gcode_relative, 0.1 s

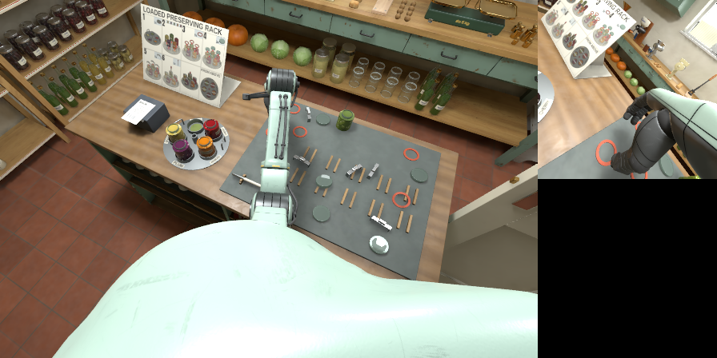R 739 -221 118, 1 1 -100, 96 -28 1, 71, tips 19 11 149, 31 101 150, 8 102 150, -13 49 80. Head -17 60. Camera 94 -19 796, 48 -14 -87, -29 -96 0

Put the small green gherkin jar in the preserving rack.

G91 G1 X-4.6 Y-23.7 Z2.0 A0.1 B0.0 C-2.0 S71.4
